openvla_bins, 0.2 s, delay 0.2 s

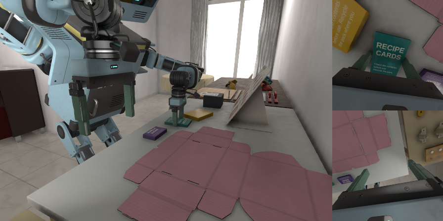R -116 17 387, 0 96 29, -52 25 -82, 110. L 59 50 913, 0 95 30, -37 28 -88, 83. Base. Camera 331, 0 -96 -30

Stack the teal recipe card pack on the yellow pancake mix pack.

128 128 128 128 128 128 255 128 120 125 128 128 128 179 128 128 128
